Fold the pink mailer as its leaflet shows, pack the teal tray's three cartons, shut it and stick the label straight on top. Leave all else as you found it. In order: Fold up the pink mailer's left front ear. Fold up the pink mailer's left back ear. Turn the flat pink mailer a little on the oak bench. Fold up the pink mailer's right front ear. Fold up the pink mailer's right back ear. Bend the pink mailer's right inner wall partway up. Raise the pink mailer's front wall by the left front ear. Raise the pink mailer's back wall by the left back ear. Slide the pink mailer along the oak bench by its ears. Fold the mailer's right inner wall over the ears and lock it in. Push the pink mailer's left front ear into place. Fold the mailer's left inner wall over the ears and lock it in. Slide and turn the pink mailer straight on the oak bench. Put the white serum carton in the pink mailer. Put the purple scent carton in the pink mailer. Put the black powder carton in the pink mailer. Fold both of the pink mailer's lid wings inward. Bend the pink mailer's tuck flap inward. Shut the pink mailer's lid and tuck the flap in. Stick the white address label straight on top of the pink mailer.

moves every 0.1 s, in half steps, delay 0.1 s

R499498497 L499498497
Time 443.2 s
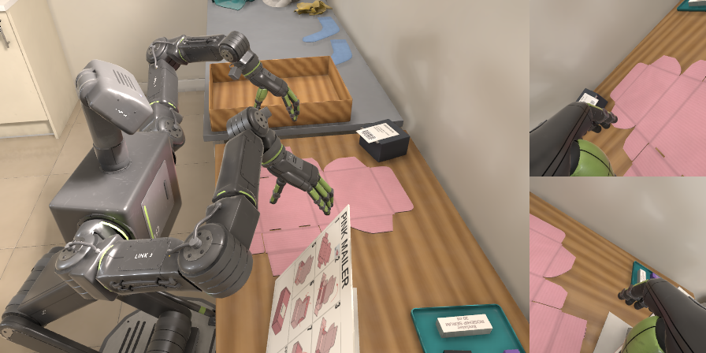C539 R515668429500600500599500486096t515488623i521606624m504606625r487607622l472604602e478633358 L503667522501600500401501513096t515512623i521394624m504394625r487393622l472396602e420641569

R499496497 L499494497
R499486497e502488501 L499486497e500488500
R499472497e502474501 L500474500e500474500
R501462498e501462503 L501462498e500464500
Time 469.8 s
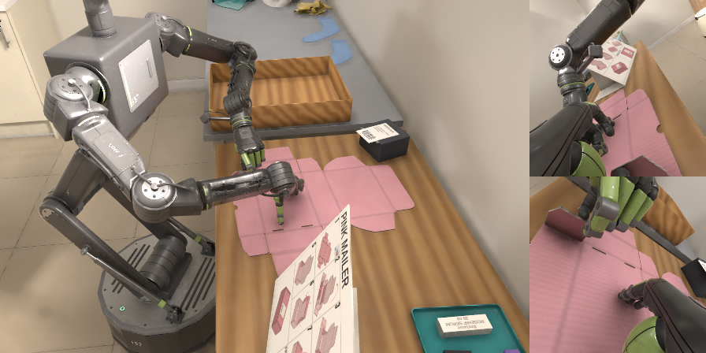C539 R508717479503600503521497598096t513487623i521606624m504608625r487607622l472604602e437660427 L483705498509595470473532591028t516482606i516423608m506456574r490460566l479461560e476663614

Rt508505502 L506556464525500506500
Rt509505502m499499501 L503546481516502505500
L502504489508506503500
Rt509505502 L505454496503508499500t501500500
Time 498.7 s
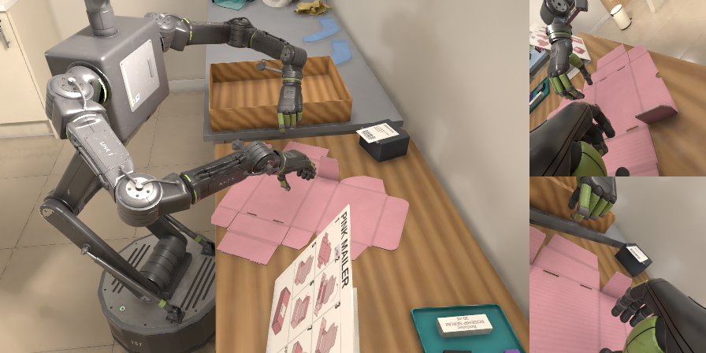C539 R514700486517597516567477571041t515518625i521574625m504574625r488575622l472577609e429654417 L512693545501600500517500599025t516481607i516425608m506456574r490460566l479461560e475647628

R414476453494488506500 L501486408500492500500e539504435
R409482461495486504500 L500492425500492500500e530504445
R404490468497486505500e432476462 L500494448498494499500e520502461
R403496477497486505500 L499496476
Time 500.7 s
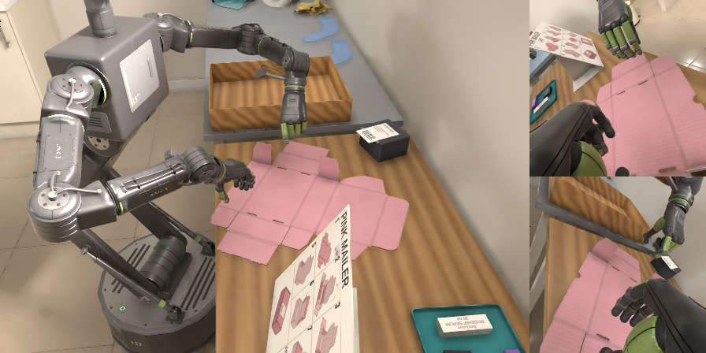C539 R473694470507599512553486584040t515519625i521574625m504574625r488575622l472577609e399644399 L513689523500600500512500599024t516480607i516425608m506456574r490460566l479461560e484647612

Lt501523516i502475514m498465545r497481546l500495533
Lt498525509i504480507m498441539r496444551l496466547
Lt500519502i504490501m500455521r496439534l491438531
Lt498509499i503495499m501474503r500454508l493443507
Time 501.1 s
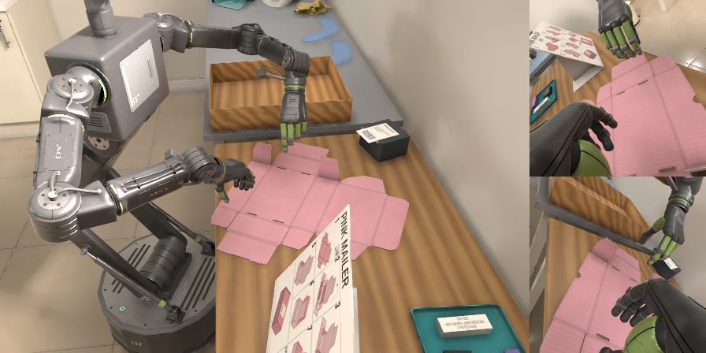C539 R473694470507599512553486584040t515519625i521574625m504574625r488575622l472577609e399644399 L513689523500600500512500599076t517503624i518399625m503424622r487441614l479454596e484647612

Lt499504499m500489499r501481498l497468494
Lr501492498l500489495
Ri500501500 L499498502m500496500l500496498
Rt500495501i499507502m500493497r500497499l500499500
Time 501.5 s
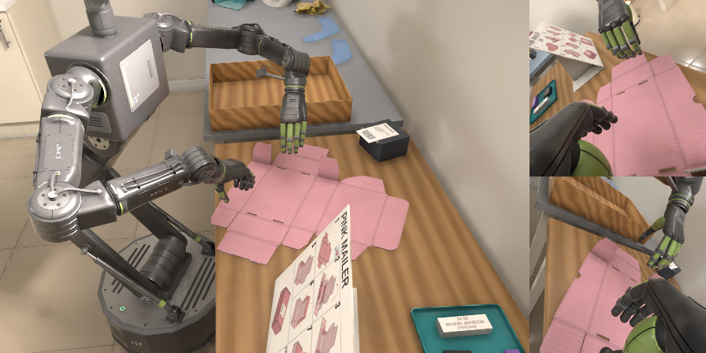C539 R473694470507599512553486584040t515519625i521574625m504574625r488575622l472577609e399644399 L513689523500600500512500599096t515512623i521395624m504395625r487395622l472397603e484647612

Rt500484501i497518501m501478482r500482490l502489498
Rt500475499i495523499m502471462r502468471l505472486
Rt500476498i495523497m502481461r502471455l506464465
Rt500484497m501493471r502485461l504476457
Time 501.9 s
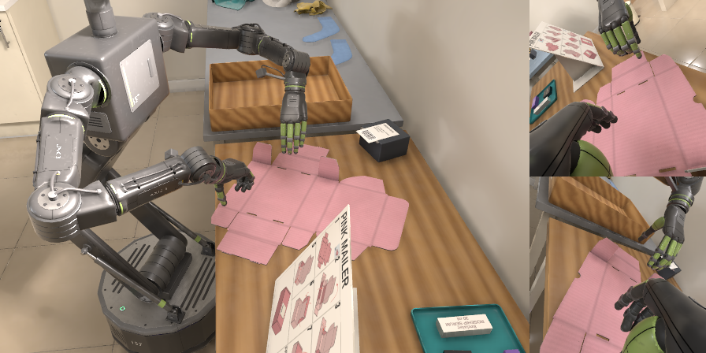C539 R473694470507599512553486584052t515504626i518592627m505551605r488554609l475562606e399644399 L514689523500600500512500599096t515512623i521394624m504394625r487393622l471395602e484647612

Rm500499488l501493468
Rm500499494l500500488
Rt500499500r500501495l501500495
Rl501500497 B500500498
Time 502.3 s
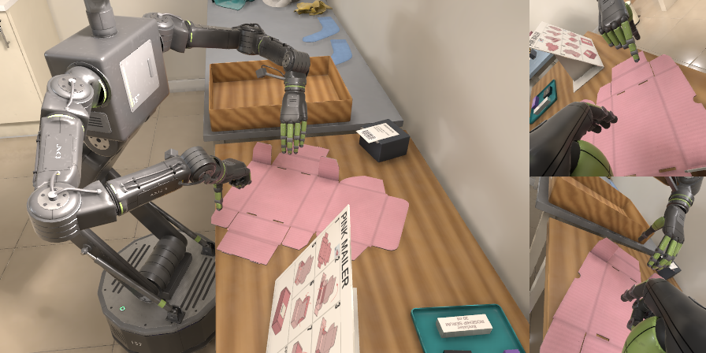C539 R473694470507599512553486584071t515488623i515606624m506544576r490539570l478539562e399644399 L514689523500600500512500599096t515512623i521394624m504394625r487393622l471395602e484647612

Rl500500498 B500500486
B500500469
B500500459
B500500461
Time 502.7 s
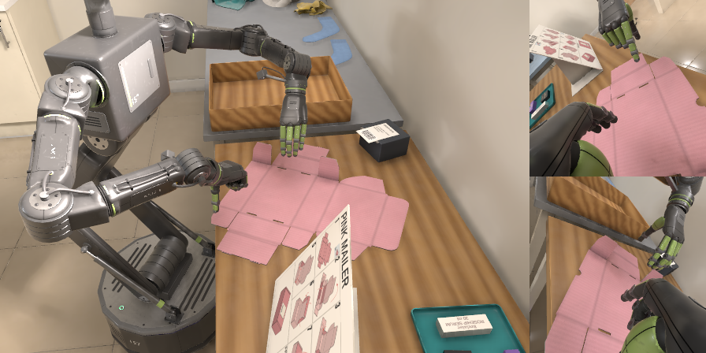C539 R471694467508599511556486581072t515488623i515606624m506543575r490540567l479539560e393644399 L513689518500600500516500599096t515512623i521394624m504394625r487393622l471395602e488647608

B500500476
hold
hold
hold
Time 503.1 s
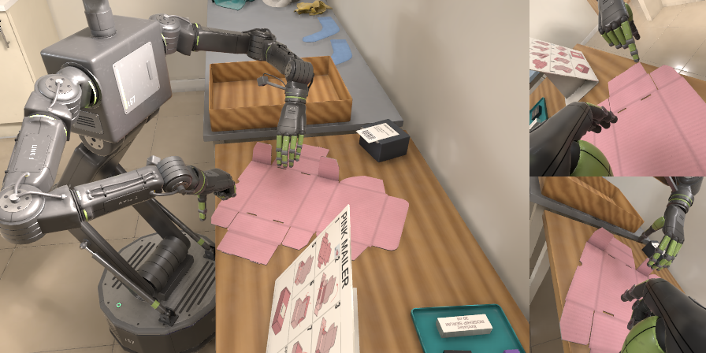C539 R465694460509599511563486577072t515488623i515606624m506543575r490540567l478539560e383644399 L511688507500600500524500597096t515512623i521394624m504394625r487393622l471395602e493647600

hold
hold
hold
hold
hold
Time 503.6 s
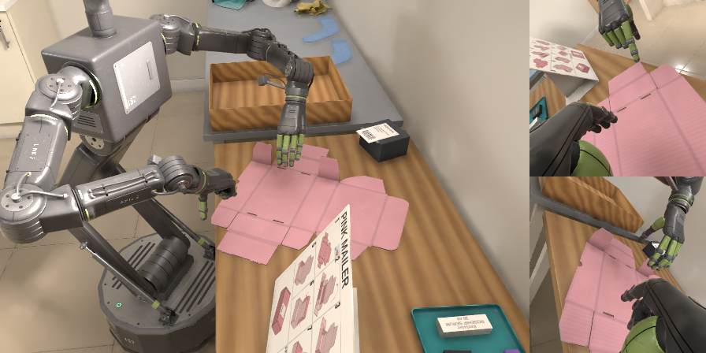C539 R466694460509599511563486577072t515488623i515606624m506543575r490540567l478539560e383644399 L512689508500600500524500597096t515512623i521394624m504394625r487393622l471395602e493647600

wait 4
R498518506500494500500t500508502i500486502 L494518498500494500500
R500540512500488500500t500512501i500482498 L490540496500488500500
R502554515500484500500t500512501i500485496 L487558494500484500500
R502560515500482500500t500510498i500487484 L485562493500482500500
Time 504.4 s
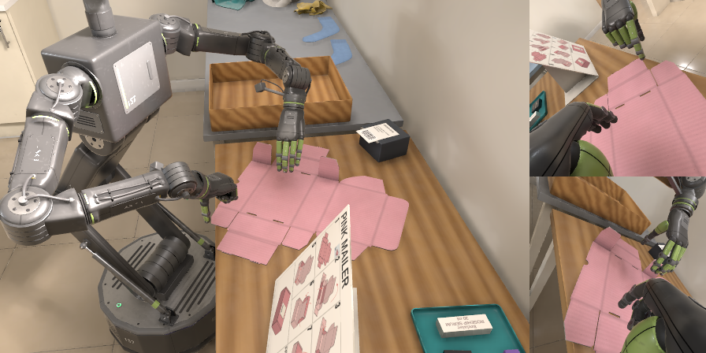C539 R466700462508599511558486580054t515497625i515589624m506543575r490540567l478539560e385646400 L511695507500600500518500598096t515512623i521394624m504394625r487393622l471395602e493649601

R500554514500484500500t500509493i501490485 L487554494500482500500
R500540512500486500500t500512485i500497492 L489542495498486499500
R500520507t501510485i501499497 L492522497
Rt500506496i500497498m500500499r500500499l501500499 L497506501500498500500
